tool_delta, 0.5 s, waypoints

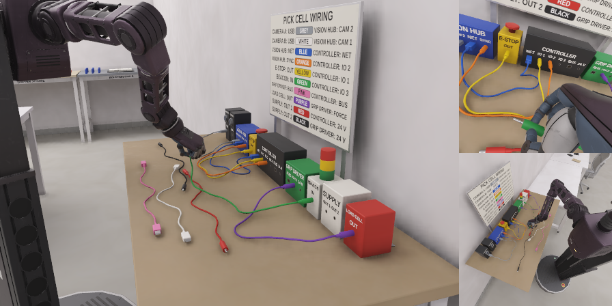R -119 352 1081, -7 92 39, 99 10 -6, 3, tips 15 26 91, 16 45 93, 5 38 52, -9 36 47, -18 35 43. Base. Camera 417, -1 30 95, 100 2 0

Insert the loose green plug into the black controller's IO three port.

R500501500500500500497t501507498i501493496r500500500l501499501 B546535428
